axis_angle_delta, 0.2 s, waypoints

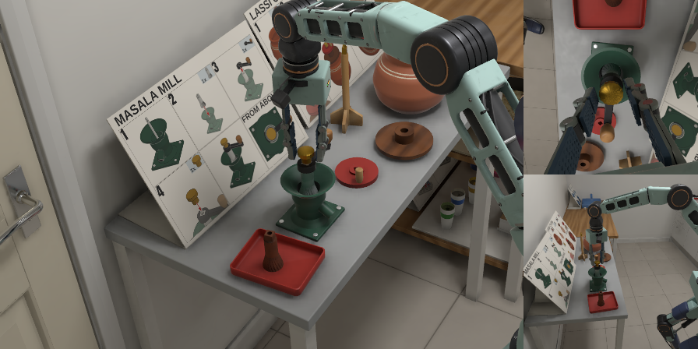R 630 -50 180, 0 0 -100, 82 58 0, 41. Camera -358 805 1202, 62 -46 -64, -65 -75 -9

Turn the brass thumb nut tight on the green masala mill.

position: 0.0 0.1 -0.1
